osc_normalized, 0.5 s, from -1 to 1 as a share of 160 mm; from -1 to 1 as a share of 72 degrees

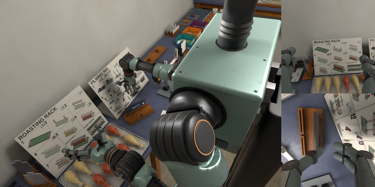R 585 -245 141, 2 3 -100, 93 -36 1, 20, tips 0 -19 146, 12 19 147, -12 18 147. L 452 238 383, 98 -7 -18, -9 -99 -11, 126, tips 0 75 145, 12 -74 147, -12 -74 147. Base. Camera -2 448 1000, 43 -58 -69, -85 -51 -11

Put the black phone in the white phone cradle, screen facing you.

[-0.135, 0.205, -0.201, -0.017, 0.015, -0.075, 0.67, 0.000, 0.000, 0.000, 0.000, 0.000, 0.000, 0.000, 0.000, 0.000, 0.000, 0.002, -0.001, 0.000, 0.000, 0.000, -1.00, 0.000, 0.000, 0.000, 0.000, 0.000, 0.000, 0.000, 0.000, 0.000, 0.000, 0.000, 0.000]
